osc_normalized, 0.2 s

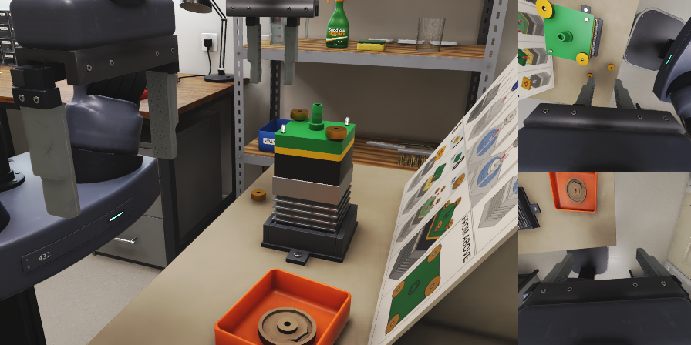R 450 -189 177, -1 0 -100, 9 -100 0, 110. L 427 124 199, 1 -1 -100, -98 -21 0, 34. Camera 691 -430 301, -42 83 -37, 89 46 0

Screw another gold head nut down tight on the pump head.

[0.000, 0.000, 0.000, 0.000, 0.000, 0.000, -0.99, -0.132, 0.083, -0.207, -0.002, 0.000, 0.677, 0.38]
